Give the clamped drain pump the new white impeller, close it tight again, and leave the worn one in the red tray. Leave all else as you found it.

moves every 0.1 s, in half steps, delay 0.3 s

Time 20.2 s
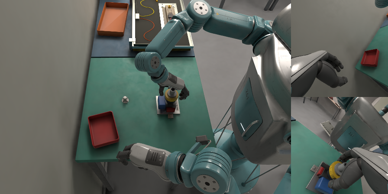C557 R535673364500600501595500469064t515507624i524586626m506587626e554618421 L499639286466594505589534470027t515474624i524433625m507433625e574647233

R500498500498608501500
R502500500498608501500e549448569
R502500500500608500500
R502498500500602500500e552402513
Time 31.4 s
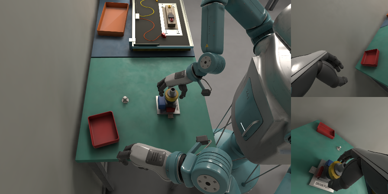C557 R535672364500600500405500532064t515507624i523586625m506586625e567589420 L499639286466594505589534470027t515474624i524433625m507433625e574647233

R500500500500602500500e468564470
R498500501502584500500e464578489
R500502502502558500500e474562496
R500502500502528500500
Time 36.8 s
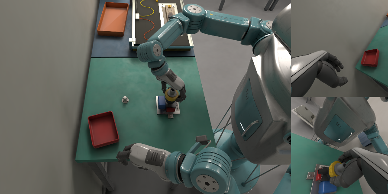C557 R535672364500600499586499449046t516516624i525577625m506577626e554629429 L499639286466594505589534470027t515474624i524433625m507433625e573648233

R500494502502448500500
R500494502502446500500e497478454
R500494502502446500500e499466454
R500494502502446500500e502468459
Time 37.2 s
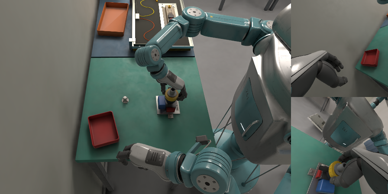C557 R535672364500600500596499472046t515516624i525577625m506577626e553628422 L499639286466594505589534470027t515474624i524433625m507433625e574647233

R500498500500450500500e503470464
R500500500500470500500
hold
R502502500502498500500
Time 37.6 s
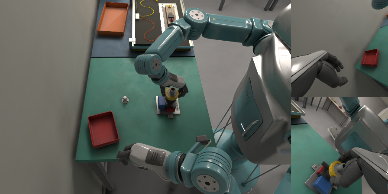C557 R535671364501600500599499511046t515516624i525577625m506577626e552624412 L499639286466594505589534470027t515474624i524433625m507433625e573647233

hold
hold
R500502500
R500504500t502533491i497482496m500483494
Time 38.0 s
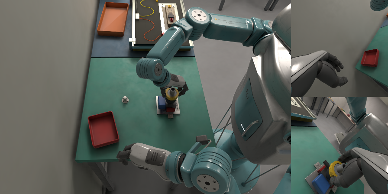C557 R535671364501600501597499525046t515516624i525577625m506577626e553621409 L499639286466594505589534470027t515474624i524433625m507433625e573648233

Rt500511498i499494499m500494498
Rt501500500i500501500m500501500
Rt500499500i500502500m500501500
Rt500499500i500502500m500502500
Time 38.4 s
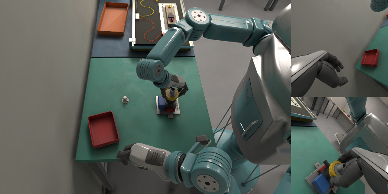C557 R535672364501600501597499525046t515516624i525577625m506577625e553622409 L499639286466594505589534470027t515474624i524433625m507433625e573648233

Rt500499500i500502500m500502500
Rt500495500i500505500m500505500
Rt500492500i499508500m500508500
Rt500495500i499505500m501505500
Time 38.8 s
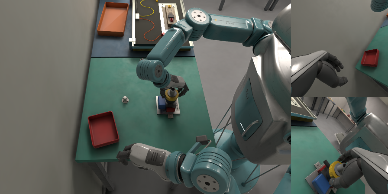C557 R535672364501600501597499525052t515513624i525579625m506579626e553622409 L499639286466594505589534470027t515474624i524433625m507433625e573648233

Rt500499500i499501500
R500498500500504502500m500499500
R500490500500520502500t500502500
R500482500498540500500t500504500i500497500m500497500
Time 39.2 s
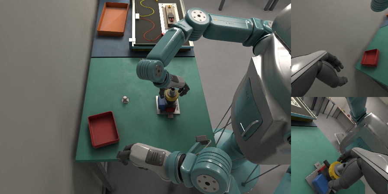C557 R535672364501600501597499525064t515507624i524586625m506586626e553622409 L499639286466594505589534470027t515474624i524433625m507433625e573648233

R500476500498564500500t500509500i500492500m500492500e505486547
R500474500500582500500t500512500i500488500m500488500e511480564
R500482500500594500500t500511500i500488500m500488500e516484580
R500494502498598500500t500509500i500495500m500494500e521490592
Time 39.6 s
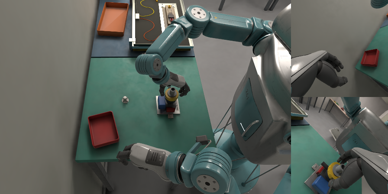C557 R535669364500600500600500496056t515511624i524582625m506582626e553620415 L499639286466594505589534470027t515474624i524433625m507433625e573648233

R500500502498602500500t500502500i500496500m500496500
R500500500500602500500t500503500e536480589
R500498500500602500500t500506499i500496500m500495499
R500500500498602500500t500501500i500499500m500499500e547464571
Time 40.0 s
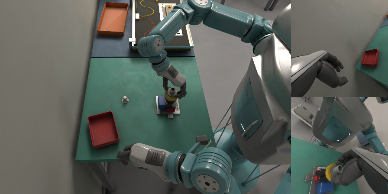C557 R535666364500600500579500439034t515522624i524571625m506571626e556618428 L499639286466594505589534470027t515474624i524433625m507433625e574648233

R500500500498602500500t500500501
R502498500498600500500t500499500i500501500e552424531
R502498500498592500500m500501500
R500498498498582500500e548390464
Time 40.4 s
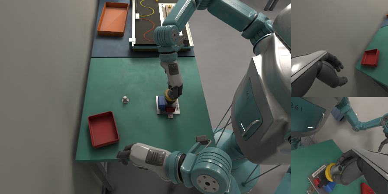C557 R535666364500600501516501401028t515525624i524568625m506568625e564612445 L499639286466594505589534470027t515474624i524433625m507433625e574647233

R500498498500572500500
R500498498500558500500
R500500498498548500500
R498500501498546500500e551420393
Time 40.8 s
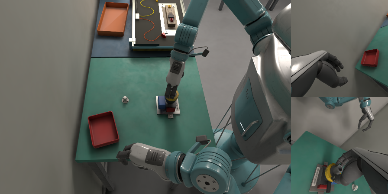C557 R535666364500600500453500412030t515525624i524569625m506569626e575593446 L499639286466594505589534470027t515474624i524433625m507433625e573648233

R500498502500546500500e542442409
R502500500500556498500e514480460
R498500500500572500500e483512502
R496498499500570502500e470524513
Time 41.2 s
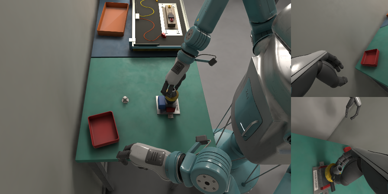C557 R535666364500600500422500437030t515525624i524569625m506569626e587570423 L499639286466594505589534470027t515474624i524433625m507433625e573647233

R499498498500554502500e469522507
R502498499500532500500
R500500500e491506502
hold
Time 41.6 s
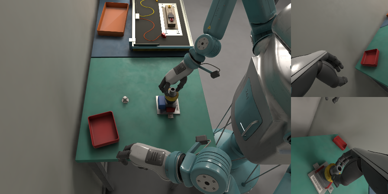C557 R535666364500600500402500478030t515525624i524569625m506569626e583573423 L499639286466594505589534470027t515474624i524433625m507433625e573647233

hold
hold
hold
hold
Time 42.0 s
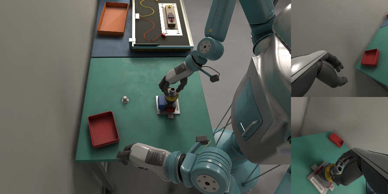C557 R535666364500600500401500484030t515525624i524569625m506569626e581574423 L499639286466594505589534470027t515474624i524433625m507433625e574647233

Ri500499500m500498500
Rt500504500i500495500m500495500
Rm500495500
Ri500495500m500494500
Rt500503500i500495500m500494500
Rt500503501i500495500m500494500
Rt500503501i500494500m500494500
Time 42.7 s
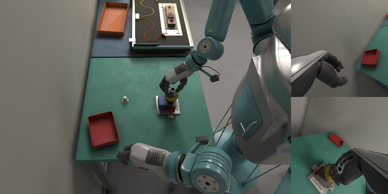C557 R535666364500600500401500483023t515528624i524565625m506565626e581574423 L499639286466594505589534470027t515474624i524433625m507433625e574647233

Rt500499500i500494500m500499500
Rt500506498i499498499m500498498
Rt501512496i499496498m500495497
Rt501515496i499496498m500494497
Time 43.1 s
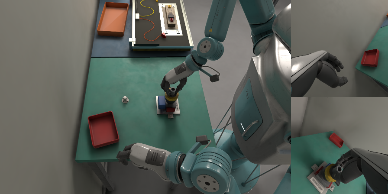C557 R535666364500600500401500483015t515529625i524560626m506559626e581574423 L499639286466594505589534470027t515474624i524433625m507433625e574647233

R500498500t501511497i499495498m500495498
R500494500e497506512
R500490500i499494498e496508517
R500490500t501511497e496508517
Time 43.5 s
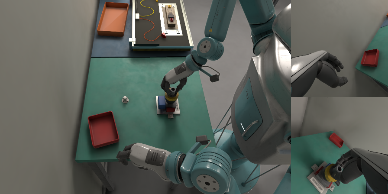C557 R535666364500600500401500483013t515531624i524560626m506559625e581574423 L499639286466594505589534470027t515474624i524433625m507433625e574647233

R500492500m499494498e497504512
Rt501512497
hold
R500500500t501512496m500494497
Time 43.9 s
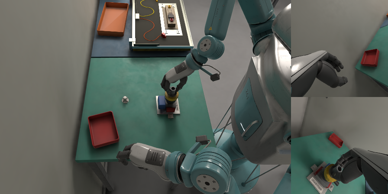C557 R535664364500600500401500483013t515531624i524560625m507559625e581576426 L499639286466594505589534470027t515474624i524433625m507433625e573647233

Rt501513496i498493498
R500484500e503502511
R500464500e504506526
R500450518500500502500i499492497e508512551 L507502514
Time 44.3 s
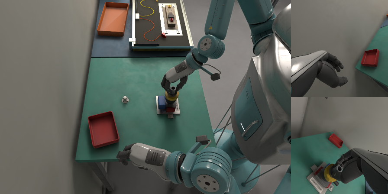C557 R535664364500600500401500483013t515531624i524560625m506558625e581576426 L499639286466594505589534470027t515474624i524433625m507433625e574647233

R497446545499500504500t501514496e514522578 L516506535499504498500
R495464573502500507500e513542598 L529514560498506493500
R492490591504500509500e511566610 L538518579498508493500
R492506601503500511500e520578614 L542520588499510494500
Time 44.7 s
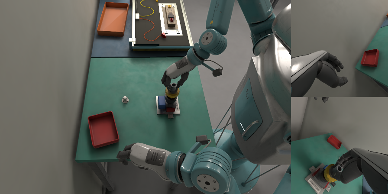C557 R535657365499600500401499484013t516532624i524560626m506558625e582577432 L500639287466594505589534470027t515474624i524433625m507433625e573648233

R493508605503500511500e537574604 L545520593500512492500
R493508605503502511500e549574594 L549522596498512489500
R492508603503502511500 L549522596498510491500
R493508599503500511500 L547522596498510491500
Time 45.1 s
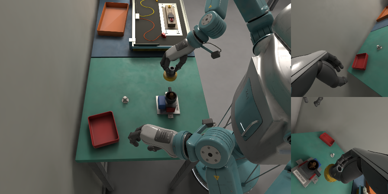C557 R533653384493600501402493483012t515532624i524559625m506558625e585590455 L507643302471595506589530465027t515474624i524433625m507433625e568649239

R494506591504500509500 L547522596500512492500
R495504573502500507500e551560543 L547522596500512492500
R496504552503500505500 L547522596500512492500
R496504532501500504500 L547522596500512492500e472494573
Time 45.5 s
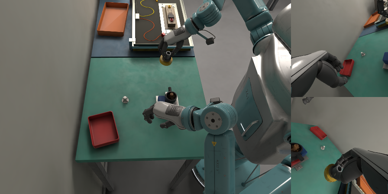C557 R531655408483599504403484483012t515532624i524559625m506558625e601608476 L519648325478597507587523456027t515474624i524433625m507433625e557650255

L547522596500512492500e474480566
L539528586498510489500e481486561
L529538575497508489500e487502561
L517546558495506488500
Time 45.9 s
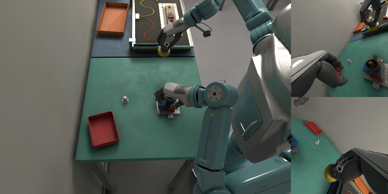C557 R530656418480598505403481483012t515532624i524559625m506558625e606615480 L529653346484598508584517449027t515474624i524433625m507433625e550648270

L506552543493504486500
L497548528491502487500e499508522
L496544517492500490500e498492510
L496528509496500493500e498488500
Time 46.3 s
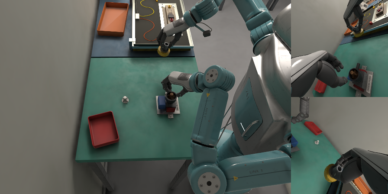C557 R530656418480598505403481483012t515532624i524559625m506558625e606615480 L535662361493600505582508444027t515474624i524433625m507433625e549650281

hold
hold
L500500500
hold
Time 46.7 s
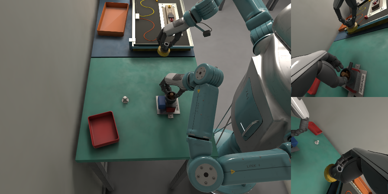C557 R530656418480598505403481483012t515532624i524559625m506558625e606615480 L535669364500600500582500443027t515474624i524433625m507433625e548649282

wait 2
L500502500
L500506500
L502510499
L502510499
L500508500
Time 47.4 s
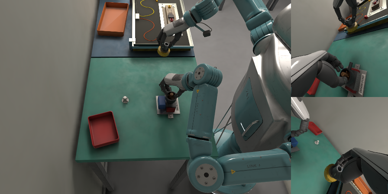C557 R530656418480598505403481483012t515532624i524559625m506558625e606615480 L534670364500600500582500443027t515474624i524433625m507433625e548649282

L500506500
L500500500
Lm500499500
hold
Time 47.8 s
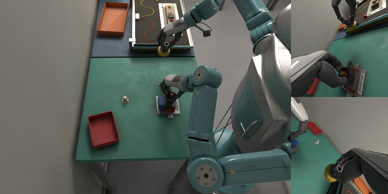C557 R530656418480598505403481483012t515532624i524559625m506558625e606615480 L535671364500600500582500443027t515474624i524433625m507433625e549650282

Ri498492497
hold
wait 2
L500498500
L500496500t500497500i500501500m500503500
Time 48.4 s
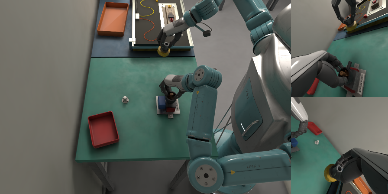C557 R530656418480598505403481483012t515531624i524559625m506558625e606615480 L535671364500600500582500443027t515474625i524433625m507432625e549650282

L500496500500500502500t500495500i500503500m500505500
L498500500501500504500t500495500m500505500
L499502496504500509500t500495500i500503500m500505500
L499502494507500512500i500504500
L501502494507500512500
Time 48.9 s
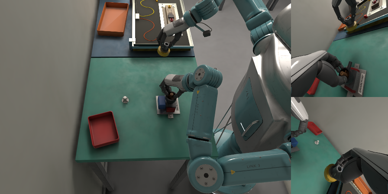C557 R530656418480598505403481483012t515531624i524559625m506558625e606615480 L535670364499600500582501443021t515471625i524434625m507436625e549650282

L501502494508500510500t500498499i500499500
L499504496t500492498i500502500m500504499
Lt501487496i499504499m499506498
L500502500t500501500i500499500m500499500
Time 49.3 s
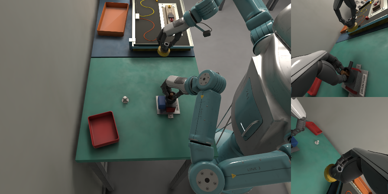C557 R530656418480598505403481483012t515531624i524559625m506558625e606615480 L534671363490599506582511444013t515467624i524438625m507439625e550652278

Lt500504501i500499500m500500501
Li500499500m500502501
Li500499501
Lm500505500
Li500499500m500504500
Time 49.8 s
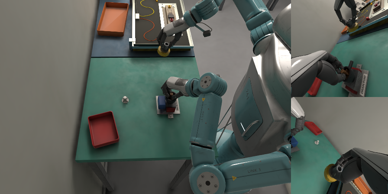C557 R530656418480598505403481483012t515531624i524559625m506558625e606615480 L534671363490599506582512444011t515465624i523438625m506442625e550653277

Li500501499m500502500
Lt500492498i500505499m500502499
Lt501485495i499509498m500505497
Lt502480492i499510497m499507495
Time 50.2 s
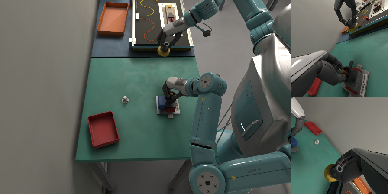C557 R530656418480598505403481483012t515531624i524559625m506558625e606615480 L534671363490599506582512444010t515466624i524437626m506447625e550653278

Lt502489496i499506498m500503498
Lt502489497i499507498
L500496502t502487495i498509497m500502499
L500494502t502486495
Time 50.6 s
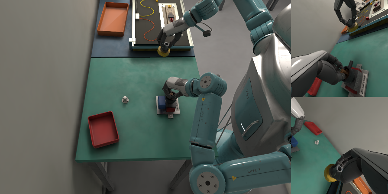C557 R530656418480598505403481483012t515531624i524559625m506558625e606615480 L534671363490599506582512444000t515461623i524440625m506452622e550653277

L500490502t502484494i498510497m499503499
L500488502m500503499
L500486502t503483493i499511496m500504498
Rt502515495i498491497m500495498 L500484502t503483494i498512496
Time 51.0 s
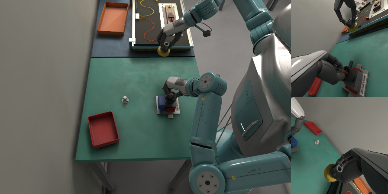C557 R530656418480598505403481483012t515531624i524559625m506558625e606615480 L534671363490599506582512444000t515461623i523440625m506452622e550652278

L500482500i498512496
L500482500
L500484500i498513495m499505498
L500484500
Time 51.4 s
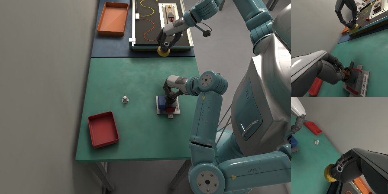C557 R530656418480598505403481483012t516532624i524559625m506558625e606615480 L534669363490599506582512444000t514461623i524440626m506453622e549651278

L500480500
L500480500
L500488500t504483494
hold
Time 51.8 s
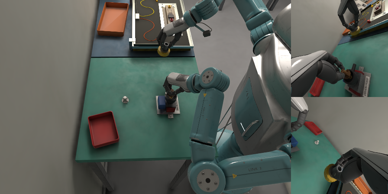C557 R530656418480598505403481483012t516532624i524559625m506558625e606615480 L534665363490599506582512444000t514460623i525440625m505453623e549649279

hold
hold
L489498495494500492500t505485494i497512496m500503498
L470496489489500485500t505487496i497511497m501503499
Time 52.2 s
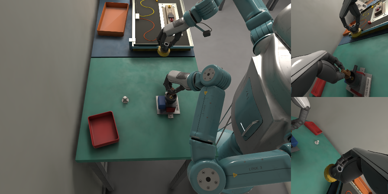C557 R530656418480598505403481483012t516532624i524559625m506558625e606615480 L534663363490599506582512444000t514460624i525440625m505453623e548648280

L442498476492500492500t504489496i498510497m501502499
L417504461498500501500t504490496
L401508449500500508500t503490496m499501499
L395510448503500513500t503490497
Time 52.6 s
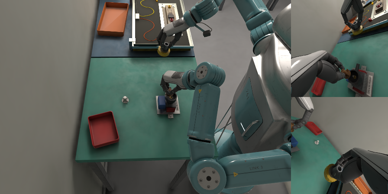C557 R530656418480598505403481483012t516532624i524559625m506558625e606615480 L530662361496600502582504443000t515461624i524440626m506453623e548646280

L395510448504500515500m500501500e513504456
L395510448504500515500t503491497i497509497
L395510448504500515500
L395512450504500515500i498509497
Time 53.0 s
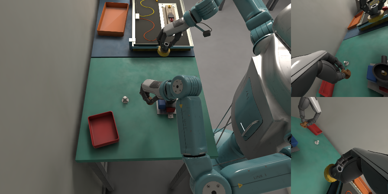C557 R530656418480598505403481483012t516532624i524559625m506558625e606615480 L509664351490599502582510443000t515461624i525440626m506453623e550647272

L395512450503498515500
L399512451503498515500
L408524455503500513500
L421538462503500511500
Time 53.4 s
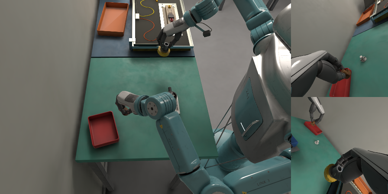C557 R530656418480598505403481483012t516532624i524559625m506558625e606615480 L486666340479598505580520444000t516461624i524440626m506453623e552648266

L445542474
L468538486501500504500
L487522495
hold
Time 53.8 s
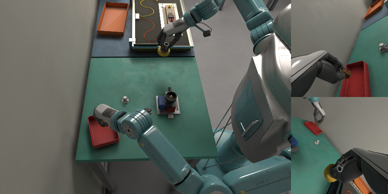C557 R530656418480598505403481483012t516532624i524559625m506558625e606615480 L467672331472596507579527445000t516461624i524440626m506453623e552650267

L500500502
hold
L501502502
L503518503
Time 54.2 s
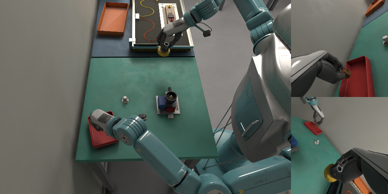C557 R530656418480598505403481483012t516532624i524559625m506558625e606615480 L464676329470595507578528444000t516461624i524440626m506453623e552652268

L503534505
L502534507e502510499
L503528505
L501520502500502500500
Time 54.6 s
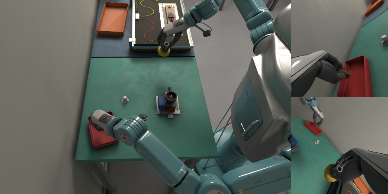C557 R530656418480598505403481483012t516532624i524559625m506558625e606615480 L464679330470595507578528444000t516461624i524440626m506453623e552653268

L500518500
L500510500
hold
hold
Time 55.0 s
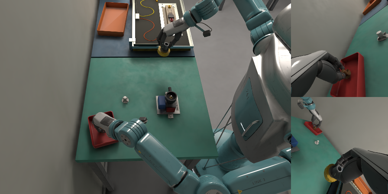C557 R530656418480598505403481483012t516532624i524559625m506558625e606615480 L465684331470595507578528444000t516461624i524440626m506453623e553655268

Lt502494498i498507497
Lt501498499i499502499m500501500
Lt500501500i500499500m500499500
Li500498500m500498500
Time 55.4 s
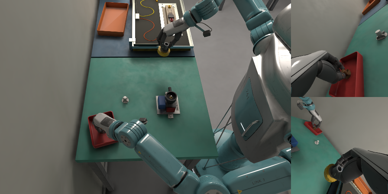C557 R530656418480598505403481483012t516532624i524559625m506558625e606615480 L465685331470595507578528444000t516462624i524440626m506453623e553656268

Lt500501500i500498500m500497500
Lt500502500i500498500m500497500
Lt500506500i500495500m500492501
Lt500509500i500493500m500485501
